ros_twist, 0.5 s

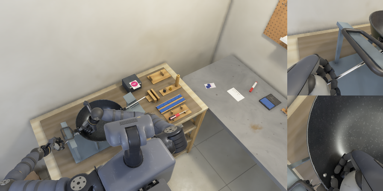R 532 114 166, 4 85 -52, 30 -51 -81, 4, tips 17 33 106, 18 60 108, 7 44 74, -10 40 66, -22 39 59. L 535 234 94, -17 -61 -78, -99 11 13, 0, tips 17 -41 105, 19 -56 107, 7 -45 63, -10 -43 56, -22 -41 51. Base. Camera -297 180 1478, 52 -33 -78, -51 -86 2

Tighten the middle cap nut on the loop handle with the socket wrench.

right_twist: {linear: {x: 0.000, y: 0.000, z: 0.000}, angular: {x: 0.00, y: -0.01, z: 0.01}}
right_gripper: {position: 0.004}
right_thumb: {thumb_x: 0.000, thumb_y: 0.000, thumb_z: 0.000}
right_index: {index_x: 0.000, index_y: 0.000, index_z: 0.000}
right_middle: {middle_x: 0.000, middle_y: 0.000, middle_z: 0.000}
right_ring: {ring_x: 0.000, ring_y: 0.000, ring_z: 0.000}
right_little: {little_x: 0.000, little_y: 0.000, little_z: 0.000}
left_twist: {linear: {x: -0.007, y: 0.003, z: 0.004}, angular: {x: 0.01, y: 0.61, z: -0.32}}
left_gripper: {position: 0.001}
left_thumb: {thumb_x: 0.000, thumb_y: 0.000, thumb_z: 0.000}
left_index: {index_x: 0.000, index_y: 0.000, index_z: 0.000}
left_middle: {middle_x: 0.000, middle_y: 0.000, middle_z: 0.000}
left_ring: {ring_x: 0.000, ring_y: 0.000, ring_z: 0.000}
left_little: {little_x: 0.000, little_y: 0.000, little_z: 0.000}
cmd_vel: {linear: {x: 0.000, y: 0.000}, angular: {z: 0.000}}
